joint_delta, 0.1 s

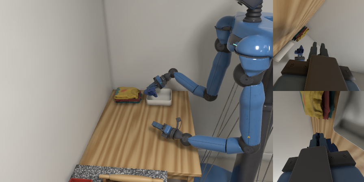R joints 36 1 109 43 -71 41, 551 -375 138, 82 21 -53, -52 -13 -85, 12. L joints -22 -17 97 138 -16 -11, 484 9 96, 84 -54 3, 31 52 79, 14. Torso joints 658. Base. Camera 422 1095 937, 13 -87 -48, -99 -13 -5

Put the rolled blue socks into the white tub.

R540502477507536489494 B500500500
